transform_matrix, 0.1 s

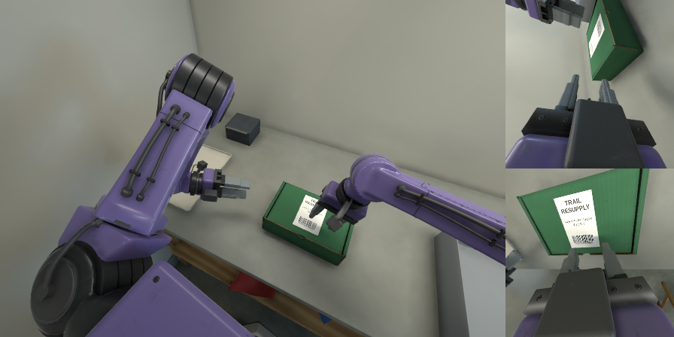R 458 52 138, -2 24 -97, 10 -97 -24, 46. L 418 283 133, 57 -78 -24, -15 19 -97, 40. Base. Head 34 49. Camera 114 45 663, 55 37 -75, 56 -83 0
right matrix: 0.995 0.098 -0.016 0.458 0.099 -0.967 0.235 0.052 0.008 -0.235 -0.972 0.138; gripper: 0.046
left matrix: -0.807 -0.146 0.572 0.418 -0.590 0.194 -0.784 0.283 0.003 -0.970 -0.243 0.133; gripper: 0.040
base: 0.000 0.000 0.000
head: 0.597 0.849

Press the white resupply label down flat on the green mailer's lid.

right matrix: 0.995 0.097 -0.022 0.473 0.100 -0.969 0.226 -0.024 0.001 -0.227 -0.974 0.165; gripper: 0.050
left matrix: -0.807 -0.146 0.572 0.419 -0.590 0.195 -0.783 0.282 0.003 -0.970 -0.244 0.133
head: 0.595 0.849
